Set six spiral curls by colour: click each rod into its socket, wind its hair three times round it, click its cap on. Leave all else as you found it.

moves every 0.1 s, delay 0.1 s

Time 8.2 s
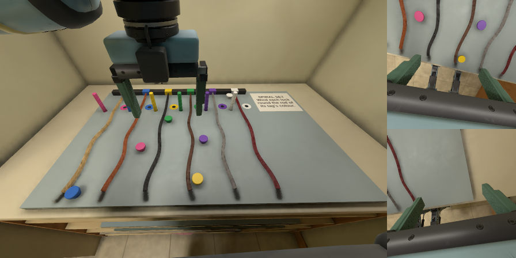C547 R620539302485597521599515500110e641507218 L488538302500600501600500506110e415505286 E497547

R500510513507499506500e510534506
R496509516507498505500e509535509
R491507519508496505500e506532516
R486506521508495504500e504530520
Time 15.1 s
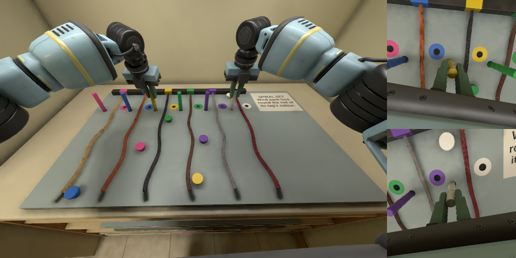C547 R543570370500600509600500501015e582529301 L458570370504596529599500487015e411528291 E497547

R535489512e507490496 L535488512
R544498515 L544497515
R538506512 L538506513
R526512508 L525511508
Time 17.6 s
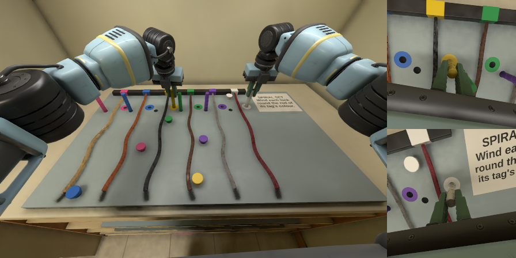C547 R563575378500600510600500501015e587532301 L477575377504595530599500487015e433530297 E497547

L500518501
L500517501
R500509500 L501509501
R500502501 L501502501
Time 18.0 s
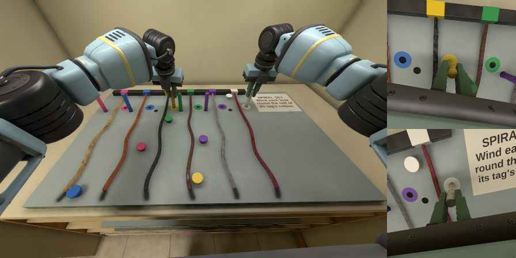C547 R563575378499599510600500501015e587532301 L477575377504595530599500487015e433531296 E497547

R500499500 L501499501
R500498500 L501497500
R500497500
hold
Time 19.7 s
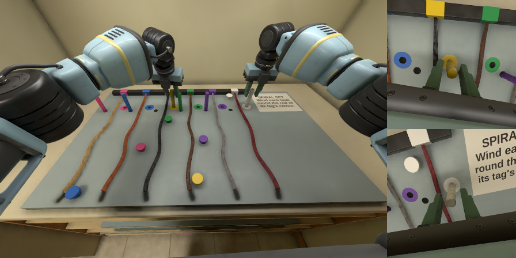C547 R563575377499600510600501501034e588532300 L477575377504596529599499487034e433530296 E497547

R500497500 L500497500
R499483500499500499500 L499483500
R495471499 L496470499
R485471497500499500500 L486469497499499501500
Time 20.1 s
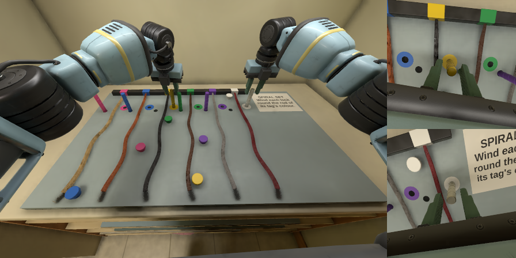C547 R562570377500600509600500501034e586530300 L477570376504596529599499487034e434529296 E497547

R474479496501498500500 L473476495498498501500
R461489495501497500500 L460485494497497500500
R450496493501497500503 L450492492497497500503
R446500492501497500500e477498504 L446498491497497500500
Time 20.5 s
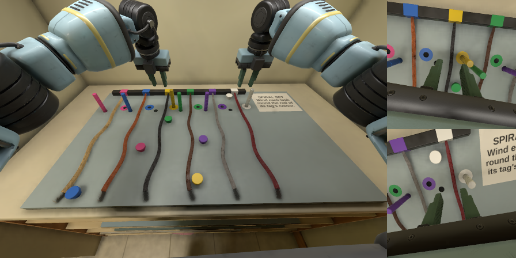C547 R546563375499599510600500505037e578526301 L461561374502597525600500490037e422523293 E497547

R445501491501497500500e475496503 L445500491497497500500
R446501491501496500500 L446503491496497500500
R447501492501496500500 L447505491496497501500
R454499494501497501500 L455504493497497501500
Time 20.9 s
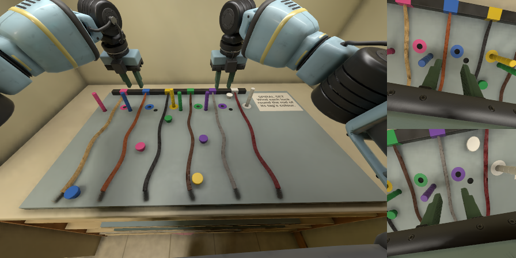C547 R523562371499599512599500511037e566524302 L438561370501598521600500495037e407523289 E497547

R465501494501498501500 L465505494
R482501497 L481503496499499500500
hold
hold
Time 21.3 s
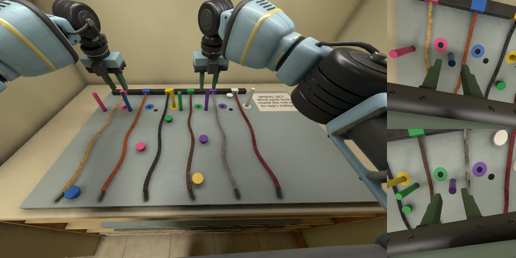C547 R514562369498599513599500512037e560524302 L428562368501598519600500497037e401524286 E497547

hold
R500512501500500500496 L500512502500500500496
R500524501500500500495 L500524503501500500495
R501530501 L501530503
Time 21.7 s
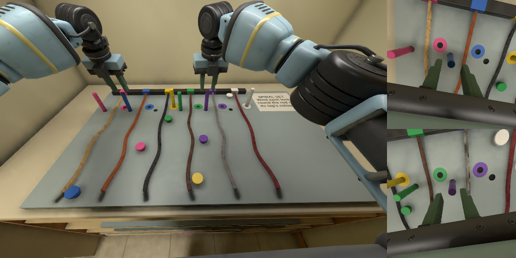C547 R514567370498599513599500512032e561527303 L428567369501598519600500497032e401527287 E497547

R501526501 L500526501
R500515500 L500515500
L500505500
hold
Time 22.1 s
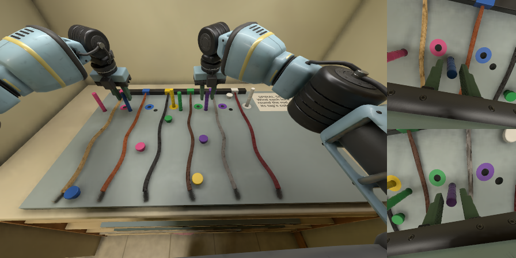C547 R514574370498599513599500512032e562531303 L428574369501598520600500497032e400530286 E497547

R500500500500500500468 L501500500500500500468
hold
hold
hold
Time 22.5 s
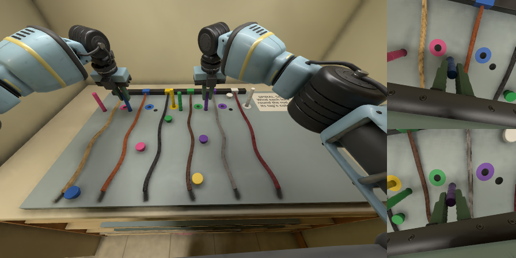C547 R514574370498599513599500512015e562531303 L428574369501598520600500497015e400530287 E497547

R500499500 L500498500
R500491500 L500490500
R502482501e497487499 L502482501
R510479503 L510479503
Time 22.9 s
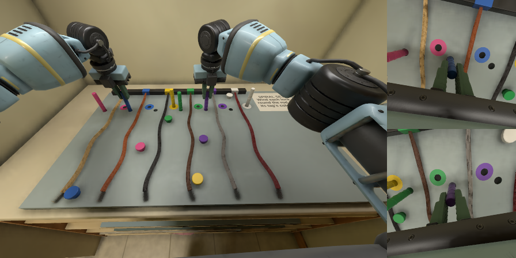C547 R514571370498599513599500512015e561529303 L429570369501598520600500497015e401529287 E497547

R521481507 L520481507
R535490511 L534490512
R544497515 L543498515
R538506513 L538506512
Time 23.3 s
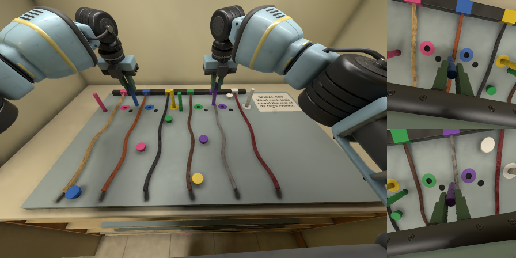C547 R527566374498599513599500512015e567527303 L442566374501598520600500497015e414526292 E497547

R525511508 L525510508
R511508503 L511509504
R503503501
hold
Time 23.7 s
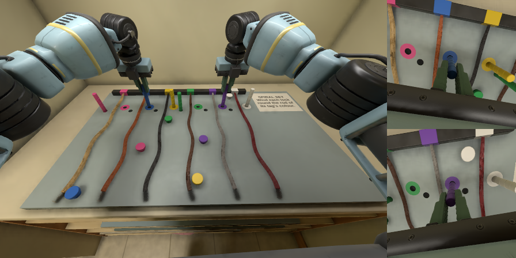C547 R534569377498599513599500512015e571529303 L449569376501598520600500497015e420527294 E497547

hold
R500502499 L500502499
R500504499 L500504498
R500505500 L500505499
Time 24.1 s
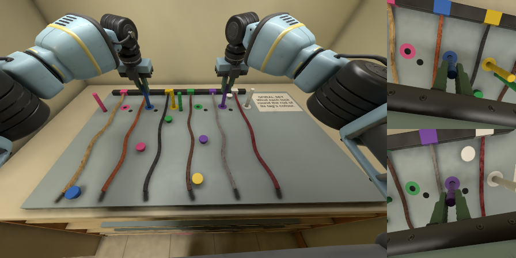C547 R534570376498599513599500512015e571529303 L449570375501598520600500497015e419528294 E497547

R500504501 L500504501
R500503501 L500503501
R500504501 L500504501
R500506500 L499506501
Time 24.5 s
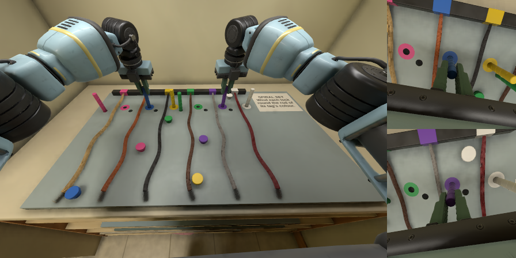C547 R534571377498599513599500512015e571530303 L449571376501598520600500497015e420528294 E497547

R500508499 L500508500
R500506500 L500506499
R500502500
hold
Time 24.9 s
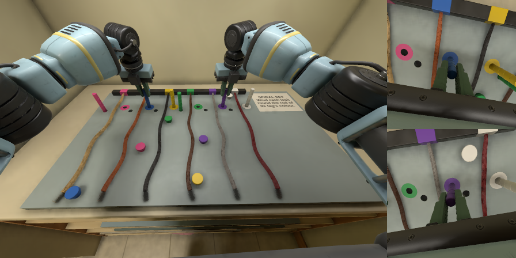C547 R534574377498599513599500512015e571531303 L448574376501598520600500497015e419530294 E497547

hold
R500506500 L500506500
R500512500 L500512500
R500515500e503504500 L500514500
R500518501 L500517500
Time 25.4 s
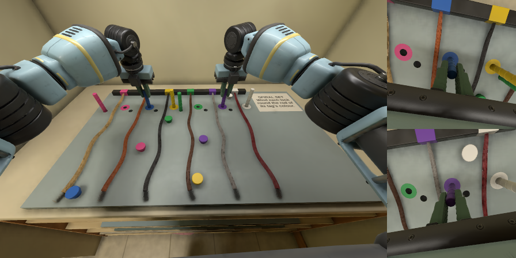C547 R534575377498599513599501512015e572532304 L448575376501598520600500497015e419531294 E497547

R500519501
R500517501 L500516501
R500510501 L500509501
R500503500 L500502501
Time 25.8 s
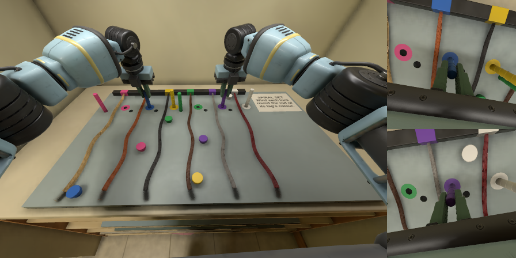C547 R534575378498599514599501512015e572532304 L448575377501598521600500497015e419531295 E497547

R500500500 L500499500
R500499500499500499500 L500498500
R500498500 L500497500
hold
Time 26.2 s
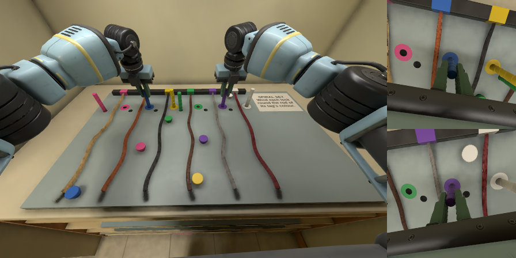C547 R534575377498599514599500512015e572531303 L448575376501598520600500497015e419530294 E497547

hold
R500500500500500500500 L500500500500500500500
hold
hold
hold
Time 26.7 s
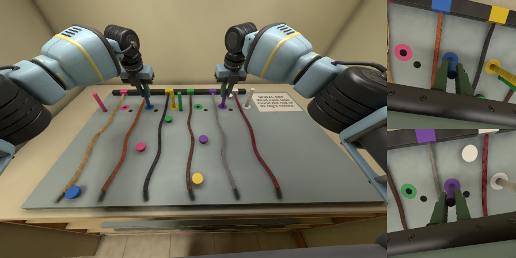C547 R534575377498599514599501512015e573531303 L448575376501598520600500497015e418530294 E497547

hold
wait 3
R500500500500500500519 L500500500500500500519
hold
hold
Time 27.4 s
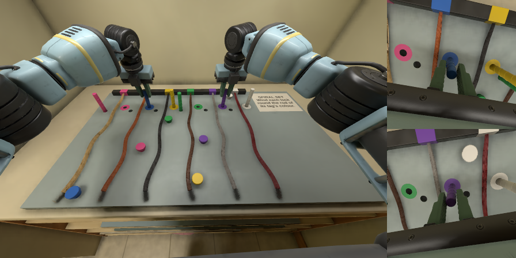C547 R534575377498599514599501512034e573531303 L448575376501598520600500497034e418530294 E497547

hold
R500497500 L500497500
R499484500499500499500 L499482500
R495472499 L496468499500499501500
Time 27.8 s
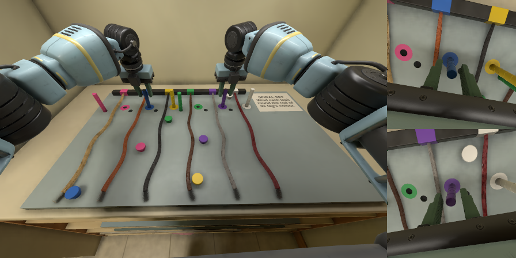C547 R534572377498599513599500512034e571530303 L448572376501598520600500497034e419529293 E497547

R485471497502499500500 L487467497
R475479496503498500500 L476475496500498500500
R461489494504497501500 L461486494499497500500
R451496492505497501503 L451495493499497500503
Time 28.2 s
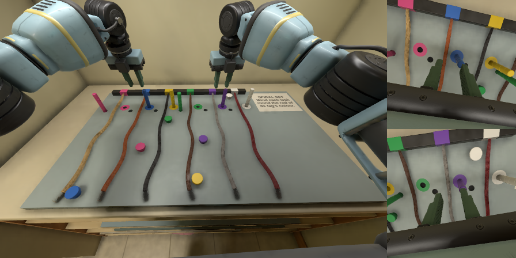C547 R524563375497599517599500515034e565526303 L438560374500598520600500500034e414523291 E497547

R446500492506497501500e478497499 L445500492500497500500
R445500492506497501500 L445502491500497500500
R445501491506497501500 L445504490500497500500
R447501491506497501500 L448504491500497500500
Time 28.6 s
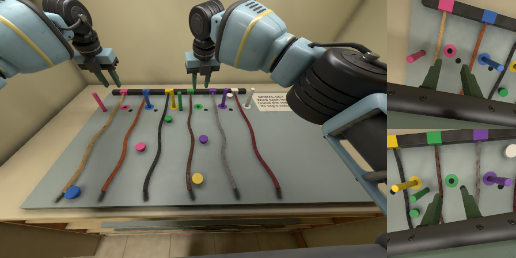C547 R503562372496597524598500519037e557524302 L418560371499598520600500504037e403524287 E497547

R454501493505497501500 L455504493500497500500
R465500495504498501500 L465503494500498500500
R481500497 L481502497
L494501499500499500500
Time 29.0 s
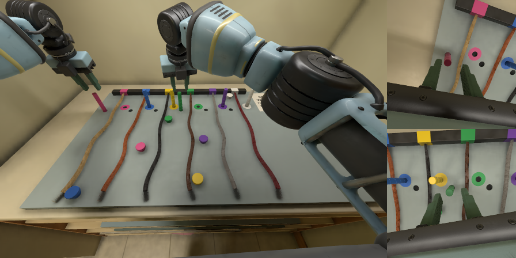C547 R486563369494595530598499522037e545525300 L400562368499598520600500507037e393525282 E497547

hold
hold
R500512502500499500496 L500512502500500500496
R500523504 L500525503500500500495
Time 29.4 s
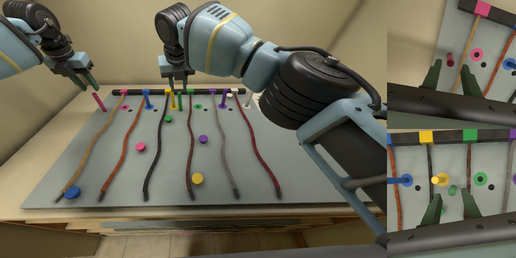C547 R485564369494595530597500522035e543526300 L400564368499598520600500508033e392526282 E497547

R501530504 L500530503
R500527502 L499526501
R500517500e505506500 L499515500
L500506499
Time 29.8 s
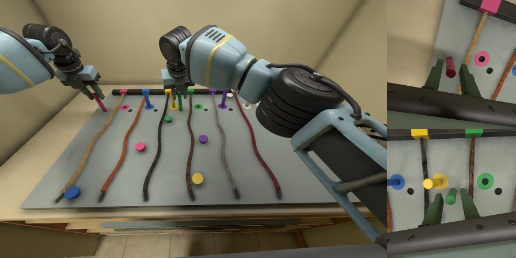C547 R485575370494595530597499523033e544531301 L399574369498598520600500508032e391531281 E497547

hold
R500500500500500501467 L501500500500500500468
R500500500
hold
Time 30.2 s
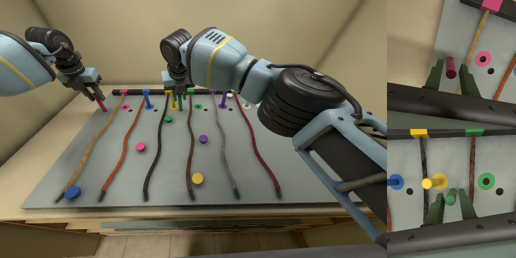C547 R485575370493595530597500522015e545531301 L400574369498598520600500508016e391531281 E497547

hold
R500498500 L500498500
R500490500 L500490500
R502482501 L502482501
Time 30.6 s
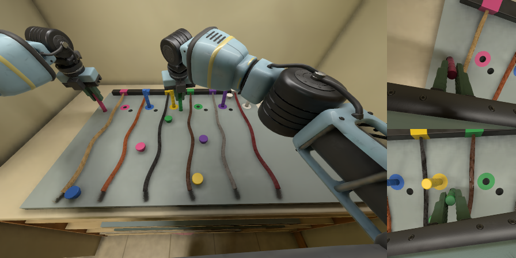C547 R485573370493595530597500522015e545530301 L400573369498598520600500508015e391531281 E497547

R510479503 L510478503
R521482507 L521481507
R535489512 L534489512
R543497514 L543498515
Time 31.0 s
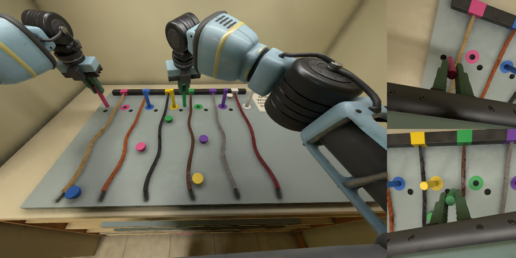C547 R494566373493595531597500522015e551527302 L408565372499598520600500508015e398527285 E497547

R537507512 L537507513
R525511508 L525511508
R511508504500500499500 L510509503
L503503501
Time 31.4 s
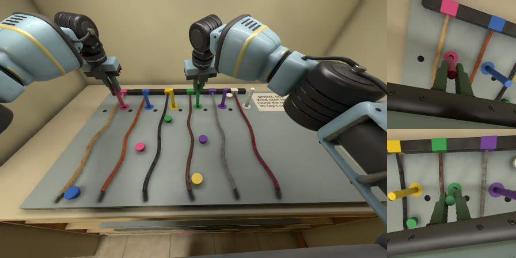C547 R505569377493595530597500523015e559529303 L420568375498598520600500508015e406528289 E497547

hold
hold
R499502499 L500502499
R499505498 L500504498
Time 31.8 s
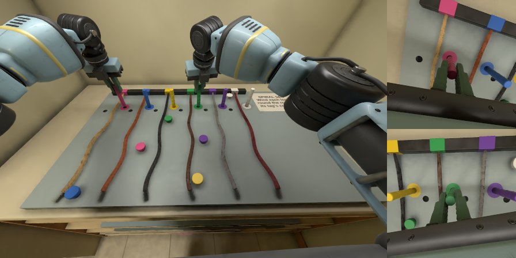C547 R505569377493595530597500522015e559530303 L420569375498598520600500508015e406528289 E497547

R500505499 L499505499
R500504500e499498501 L499504501
R500504501 L500504501
R500504502 L500504501
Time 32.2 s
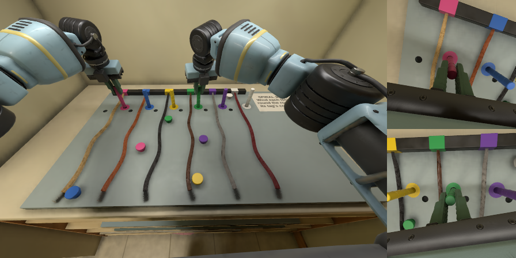C547 R505571377493595530597500522015e560530303 L420571375499598520600500508015e406529289 E497547

R500507501 L500507500
R500508499 L500508500
R500506499 L500508500
hold
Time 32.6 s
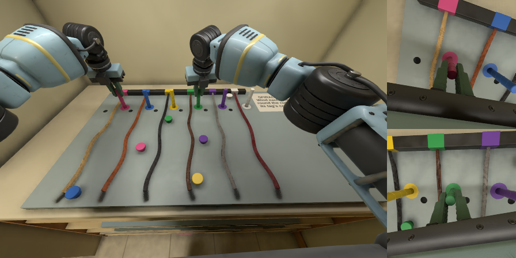C547 R505574377493595530597500522015e560532303 L420574375498598520600500508015e405531289 E497547

hold
hold
R500506500 L500506500
R500512500 L500512500
R500514500 L500514500
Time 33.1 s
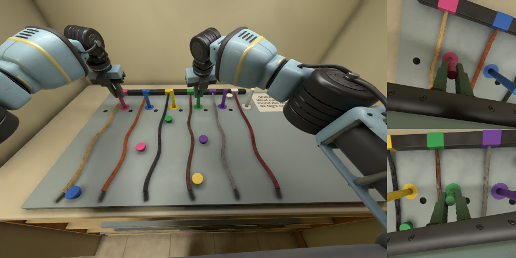C547 R505575377493595531597500522015e560533304 L420575376499598520600500508015e405531289 E497547

R499517500 L501516501
L501517501
R500516500 L501516501
R500509500 L500509501
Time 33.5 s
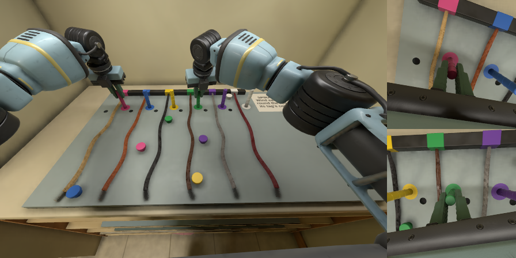C547 R505575378493594532597500522015e560533304 L419575376499598521600500508015e405532290 E497547

R500502500 L500502501
R500499500 L500499501
R500498500 L501497500
R500497500
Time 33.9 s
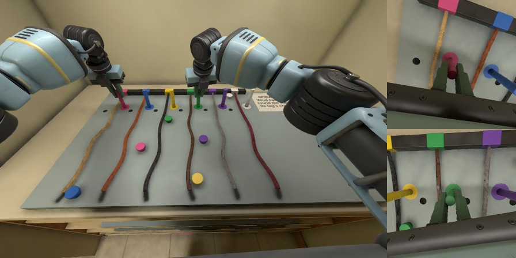C547 R505575377493595531597500522015e561533303 L420575375499598520600500508015e405531289 E497547

hold
hold
R500500500500500500500 L500500500500500500500
hold
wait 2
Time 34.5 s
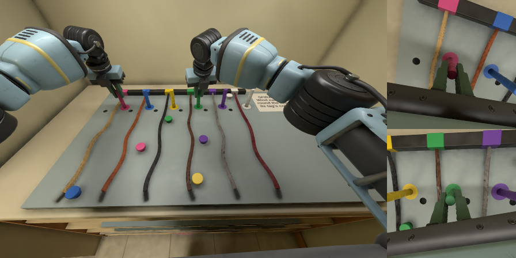C547 R505575377493595531597500522015e560533303 L420575375499598520600499508015e404531289 E497547

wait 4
R500500500500500500519 L500500500500500500519
hold
hold
hold
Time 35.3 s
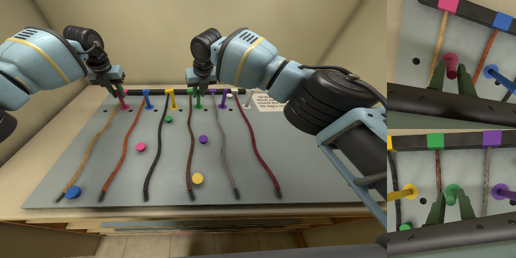C547 R505575377493595531597500522031e561533303 L420575375499598521600499508030e404531289 E497547

R500497500 L500497500
R500485499499500499500 L500485500499500501500
R500474497 L501473498
R498474489498501500500 L501473490499501500500
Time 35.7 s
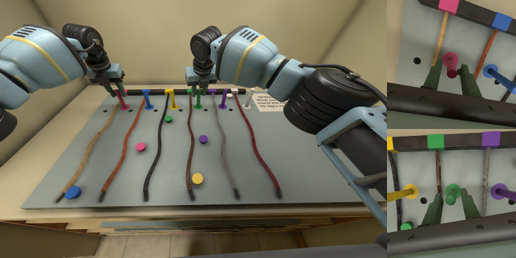C547 R505571377493595530597500522034e559530303 L420571375498598520600500508034e406528289 E497547

R498482479497502500500 L499483479499502500500
R496494468497503500500 L497494467498502500500
R495503459496504500500e523500500 L497502458497502500500
R495508453495505500500 L497508453496503500500
